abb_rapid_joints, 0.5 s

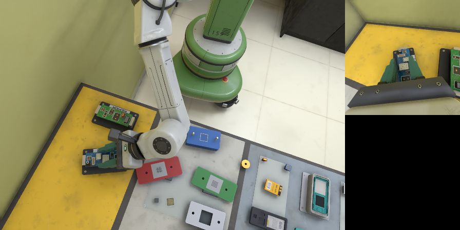R joints 58 97 -127 97 46 -78 -50, 883 -365 914, 21 -73 -65, -96 -28 0, 34. Torso joints 396. Base. Camera 1005 -219 1591, -40 3 -92, -17 98 11
MoveAbsJ [58.4,97.3,-127.2,96.8,46.4,-78.2,-50.1], vmax, fine, tool0;
g_MoveTo 34.1;
Set_torso [395.8];
Set_base [0.0,0.0,0.0];

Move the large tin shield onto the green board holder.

MoveAbsJ [58.2,96.5,-127.5,96.1,45.9,-78.0,-49.9], vmax, fine, tool0;
g_MoveTo 0.1;
Set_base [0.0,0.1,0.0];
